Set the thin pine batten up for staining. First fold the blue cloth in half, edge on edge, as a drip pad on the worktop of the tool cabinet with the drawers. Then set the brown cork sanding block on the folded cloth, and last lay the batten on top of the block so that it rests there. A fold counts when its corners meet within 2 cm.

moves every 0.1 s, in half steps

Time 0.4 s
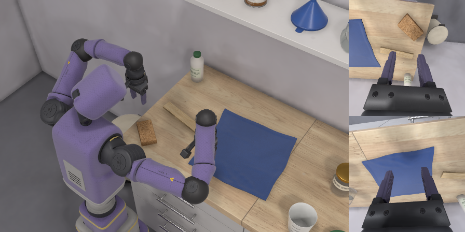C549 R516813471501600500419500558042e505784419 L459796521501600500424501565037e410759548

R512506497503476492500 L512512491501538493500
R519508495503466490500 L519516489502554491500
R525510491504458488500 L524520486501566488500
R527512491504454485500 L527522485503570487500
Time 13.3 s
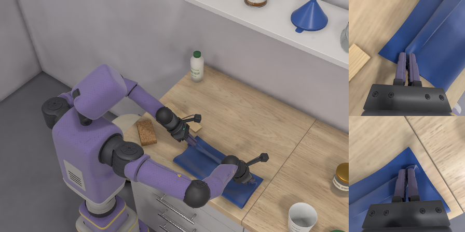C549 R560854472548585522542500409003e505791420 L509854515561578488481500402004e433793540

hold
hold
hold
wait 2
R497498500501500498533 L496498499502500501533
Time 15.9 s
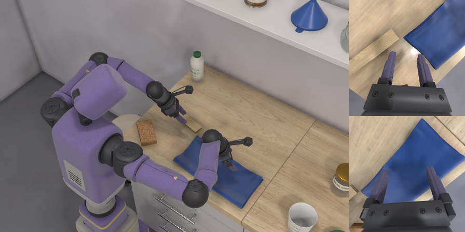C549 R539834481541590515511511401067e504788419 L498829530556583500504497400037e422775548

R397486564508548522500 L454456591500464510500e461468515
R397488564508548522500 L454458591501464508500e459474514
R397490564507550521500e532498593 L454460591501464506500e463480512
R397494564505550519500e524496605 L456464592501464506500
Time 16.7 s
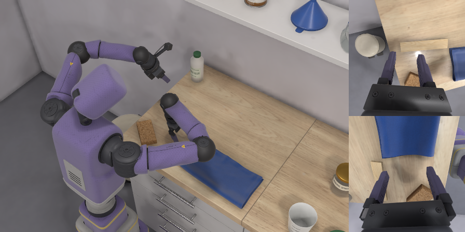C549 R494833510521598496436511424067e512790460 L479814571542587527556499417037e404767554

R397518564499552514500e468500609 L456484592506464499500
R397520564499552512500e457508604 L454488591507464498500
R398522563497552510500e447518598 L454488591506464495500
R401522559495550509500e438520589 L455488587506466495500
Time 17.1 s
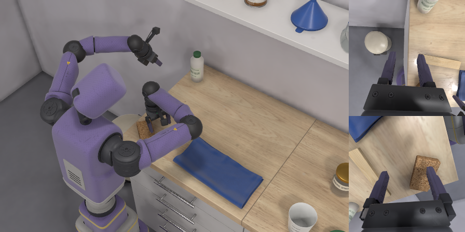C549 R473838524511599488411504454067e503791483 L470812591535585541576500435037e400767555

R416520549495542509500e442516571 L462490572506470495500
R436514536498532506500e451514550 L474492553505478496500
R461508521499520504500e467512530 L484494531504486498500
R481504508500510503500e483504515 L493496512504492498500
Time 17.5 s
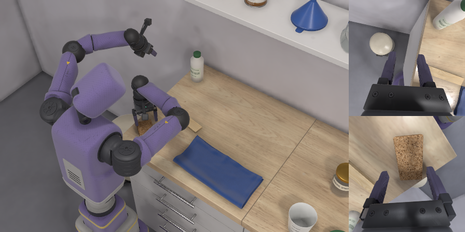C549 R461841532505598483404500473067e493794495 L465811602530583547585500447037e399768555

R492500501
L500496497
L498496496502500501500
R500500497 L498498496
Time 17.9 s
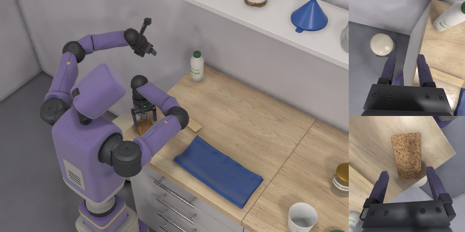C549 R460841532504598483403500474067e492794495 L465810602530582549585500447037e399768555

hold
hold
R502500494 L501498493
R505500494 L502500491
hold
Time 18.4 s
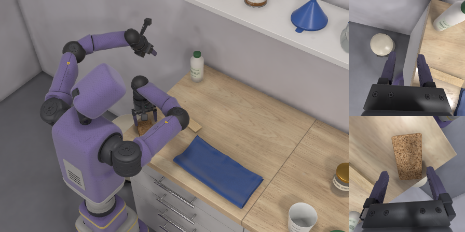C549 R461841532504599483403500474067e492794495 L465811602530582549585500447037e399768555

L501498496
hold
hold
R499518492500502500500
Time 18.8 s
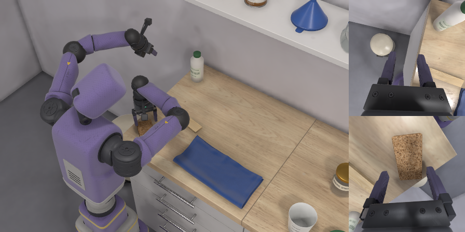C549 R461842532504599483403500474067e492794495 L465810602530582549585500447037e399768555

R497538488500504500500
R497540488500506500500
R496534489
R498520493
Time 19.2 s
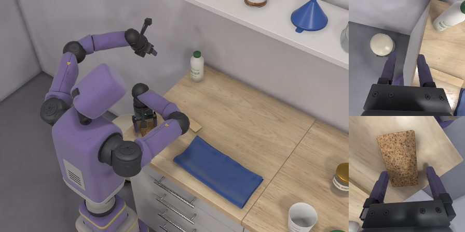C549 R460850530504598483403500477067e492799494 L465810602530582549585500447037e399768555

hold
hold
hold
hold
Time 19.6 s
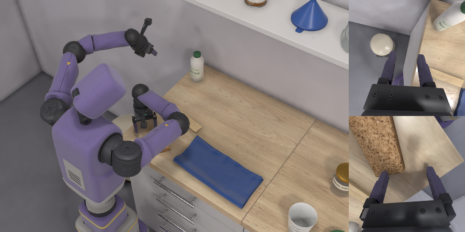C549 R460850530504598483403500477067e492799494 L465810602530582549585500447037e399768555

hold
R515492484500498500500
R529488472502496501500
R541492464502492501500
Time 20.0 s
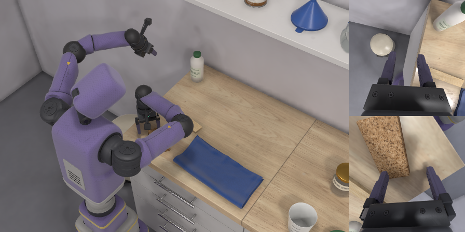C549 R464849527504599484403500475067e496799491 L465810602530582549585500447037e399768555

R546498460500492500500
R540504465498492499500
R528508474498494499500
R515506484
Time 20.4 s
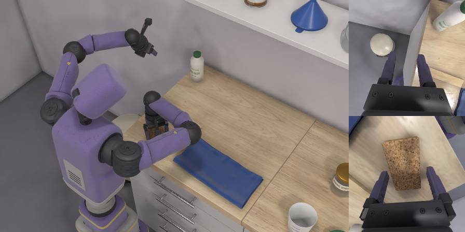C549 R472850520505599484405500470067e502799483 L465810602530582549585500447037e399768555

hold
hold
R498498499
hold
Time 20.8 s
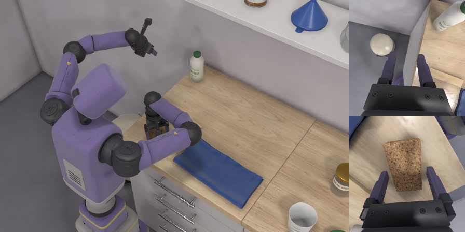C549 R472850520505599483405500470067e502799482 L465810602530582549585500447037e399768555

R500502500
R500506503
R500508503
R499508502
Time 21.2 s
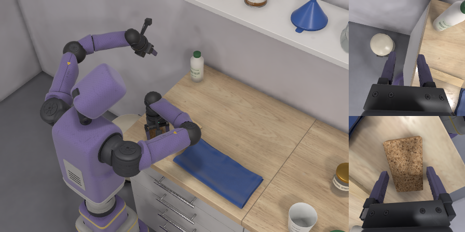C549 R472852521505598483405500470067e502799483 L465810602530582549585500447037e399768555

R499510502
R500510500
R500510497
R498510496
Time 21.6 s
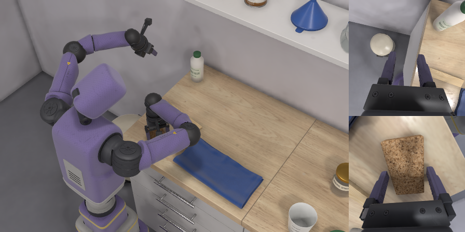C549 R472854522505598483405500470067e501801483 L465810602530582549585500447037e399768555

R500510497
R500510497
R500510497
R500508497
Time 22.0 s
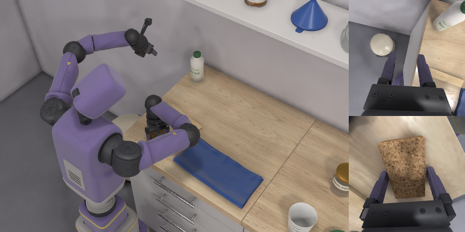C549 R473857522505598483405500470067e501802483 L465810602530582549585500447037e399768555

R500508497
hold
hold
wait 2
R500498497500500500460
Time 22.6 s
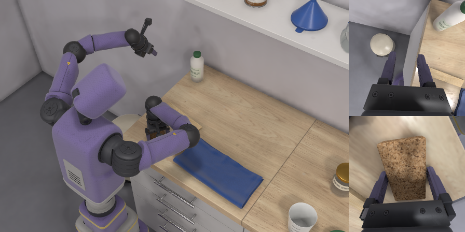C549 R473858522505598483405500470067e501803483 L465810602530582549585500447037e399768555

R500498497500500500460
R498500499500500500460
R497500498500500500490
R498500496500498500490
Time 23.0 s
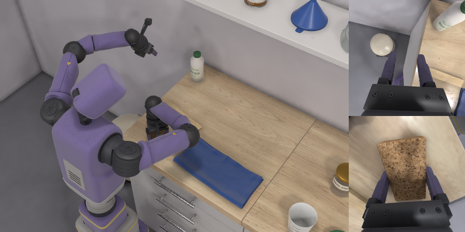C549 R472858522505598483405500470061e501803483 L465810602530582549585500447037e399768555

R500500497500498500490
hold
hold
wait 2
R500476497
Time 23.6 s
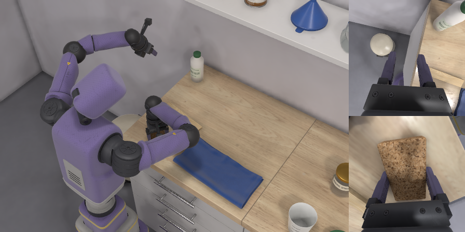C549 R472857522505598483405500469061e501803483 L465810602530582549585500447037e399768555

R502452494
R518440486500496500500
R538438474500490500500
R562454460500484500500e535468446
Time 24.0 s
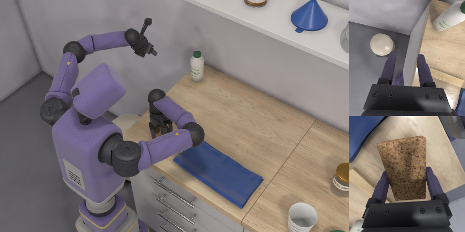C549 R478845518506599485407500464061e505797479 L465810602530582549585500447037e399768555

R581474449500478500500e534474433
R589486445500476500500
R590490446500476500500
R590494446500476497500
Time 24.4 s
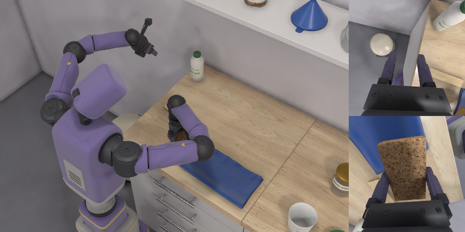C549 R498842507508599486415499448061e512792462 L466810602530582549585500447037e399768555

R590500446500476497500
R589506445498476499500
R589510445498476499500
R587514446500476497500
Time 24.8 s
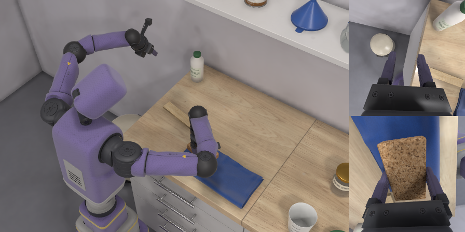C549 R518844495510599488426499433061e513792446 L466810602530582549585500447037e399768555

R582516450500478497500
R561526461500484497500
R537536475500490497500
R517538488
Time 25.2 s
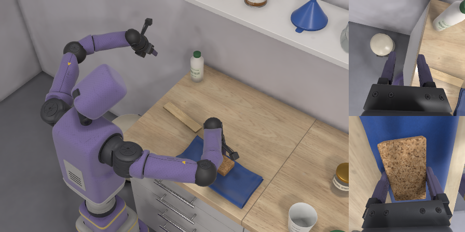C549 R530850488512599489433500426061e512793439 L466810602530582549585500447037e399768555

R502536494
R497526498
R497516500
hold
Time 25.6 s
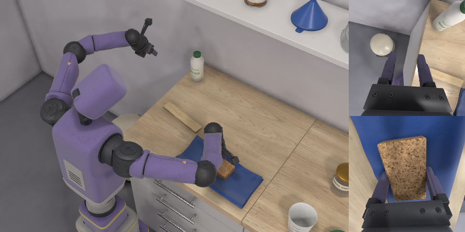C549 R530856488512599489433500426061e512795440 L466810602530582549585500447037e399768555

hold
R498502499 L497500498
hold
R498500499500500500510
hold
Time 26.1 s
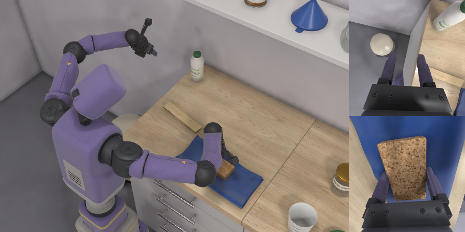C549 R530856488512599488433500426061e512795440 L465810602530582549585500447037e400768555

R498500499
R497498498
R497494498
R496486499
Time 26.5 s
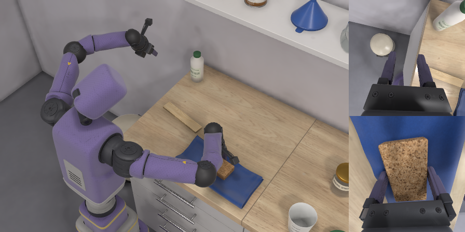C549 R530855488512599489433500426068e512795440 L466810602530582549585500447037e399768555

R496476499e502488507
R497464498
R497454500
R494440508
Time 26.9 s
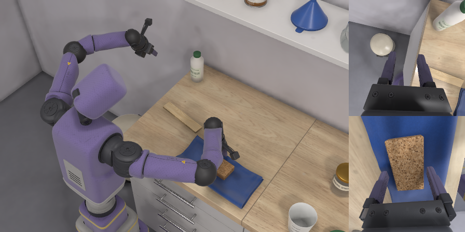C549 R530847488513599489433500426068e512792439 L466810602530582549585500447037e399768555

R487434520503500502500
R470452555509502507500
R456476590513504513500
R449492605515506517500
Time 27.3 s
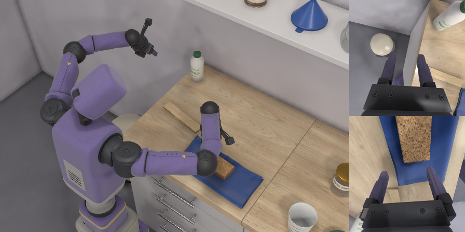C549 R523838503506600496432501427068e513790447 L466810602530582549585500447037e399768555

R445498607516506515500
R445504607518506516500e491506587
R445512604518506516500e485508585
R447520603516506515500
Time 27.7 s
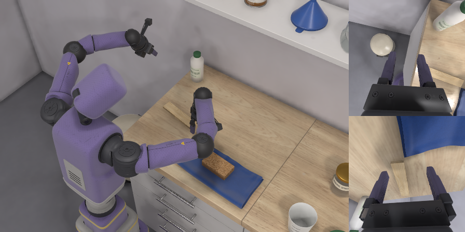C549 R512840526493600507428500430068e511791464 L466810602530582549585500447037e399768555

R449524602516504515500
R452524592517504514500
R458522576514504511500
R471516551509504507500
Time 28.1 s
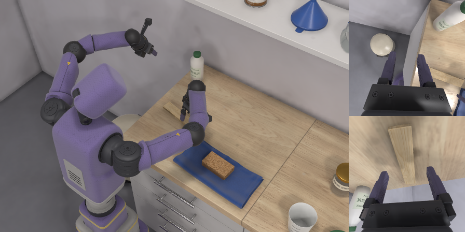C549 R503845546484597517426499432068e505796480 L465810602530582549585500447037e399768555

R483508525506502505500
R493504509
R497500500
hold
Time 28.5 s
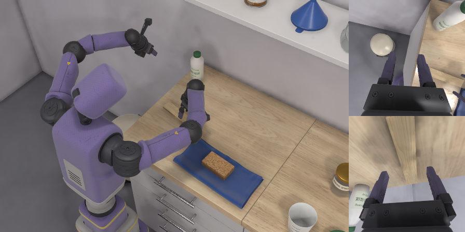C549 R501846548482597519426499433068e503797483 L465810602530582549585500447037e399768555

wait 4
R495498496
hold
hold
hold
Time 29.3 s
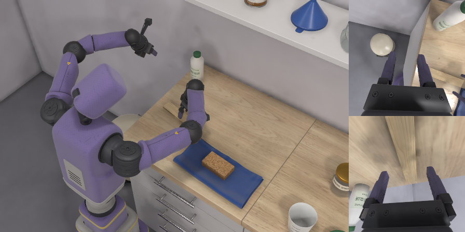C549 R501846548483597519426500433068e503797483 L465810602530582549585500447037e399768555

R497516498
R495534496503500500500
R494538498
R493534499
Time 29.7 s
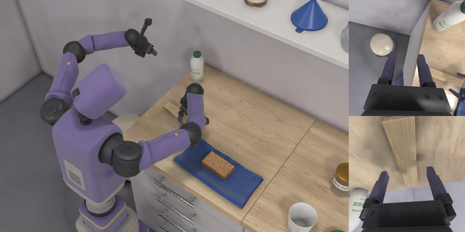C549 R501852548483596520426500433068e502800483 L465810602530582549585500447037e399768555

R494520498
R497504498500500500500
R498498496
hold
